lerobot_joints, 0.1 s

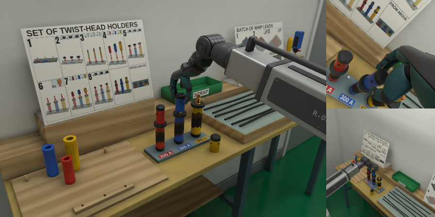R joints 8 101 95 0 -64 0, 719 -82 202, 0 0 -100, 99 -14 0, 42, tips 14 19 122, 24 76 123, 7 77 123, -8 32 78, -18 33 71. Torso joints 594. Base. Camera 145 581 572, 64 -64 -43, -71 -71 1
{"j1.pos": 8.3, "j2.pos": 100.9, "j3.pos": 94.9, "j4.pos": 0.0, "j5.pos": -64.2, "j6.pos": -0.3, "grip.pos": 45, "thumb_x.pos": 14.5, "thumb_y.pos": 19.2, "thumb_z.pos": 121.9, "index_x.pos": 23.9, "index_y.pos": 75.7, "index_z.pos": 122.9, "middle_x.pos": 6.5, "middle_y.pos": 76.7, "middle_z.pos": 122.6, "ring_x.pos": -8.2, "ring_y.pos": 31.6, "ring_z.pos": 78.1, "little_x.pos": -18.0, "little_y.pos": 32.6, "little_z.pos": 70.6, "t1.pos": 594.2, "forward.pos": 0.0, "left.pos": 0.0, "turn_left.pos": 0.0}

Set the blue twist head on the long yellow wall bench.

{"j1.pos": 8.3, "j2.pos": 100.8, "j3.pos": 96.3, "j4.pos": -0.1, "j5.pos": -63.9, "j6.pos": -0.3, "grip.pos": 45, "thumb_x.pos": 14.1, "thumb_y.pos": 19.8, "thumb_z.pos": 121.9, "index_x.pos": 24.0, "index_y.pos": 75.0, "index_z.pos": 122.9, "middle_x.pos": 6.6, "middle_y.pos": 76.4, "middle_z.pos": 122.5, "ring_x.pos": -8.3, "ring_y.pos": 31.5, "ring_z.pos": 77.5, "little_x.pos": -18.3, "little_y.pos": 32.9, "little_z.pos": 70.7, "t1.pos": 594.2, "forward.pos": 0.0, "left.pos": -0.1, "turn_left.pos": 0.0}
